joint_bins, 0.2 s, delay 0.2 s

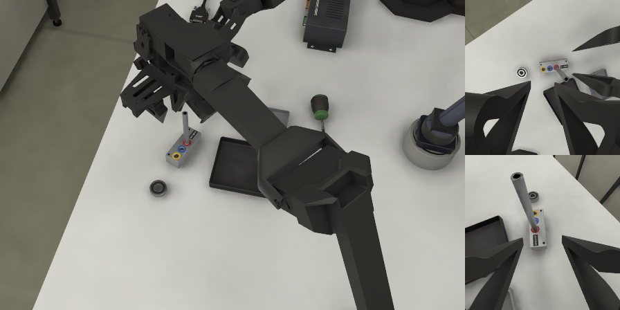R joints 50 49 53 25 40 144, 459 90 966, 19 65 -73, 95 -31 -2, 50. L joints 36 31 57 0 91 -172, 474 173 1059, 1 -1 -100, -46 -89 0, 30. Camera 252 670 1777, 11 -53 -84, -96 -26 3

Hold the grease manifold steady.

130 136 123 131 125 125 193 128 128 128 128 128 128 116
